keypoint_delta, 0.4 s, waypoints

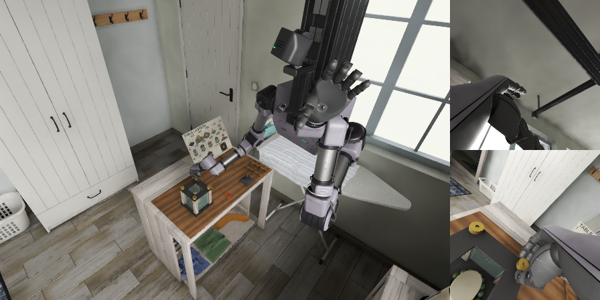R -189 1148 1195, -3 100 3, -77 -4 63, 24, tips 15 27 124, 22 65 125, 5 67 125, -11 40 66, -27 38 59. L 171 196 415, -43 -25 -87, -40 92 -7, 96, tips 15 12 123, 26 -105 124, 5 -106 125, -16 -106 122, -40 -102 103. Base. Camera 1322, 0 61 79, 100 0 0

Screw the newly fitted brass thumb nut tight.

R500500500494499504503499496t500504499i500497500m500492500r500500500l500500500 L500500500
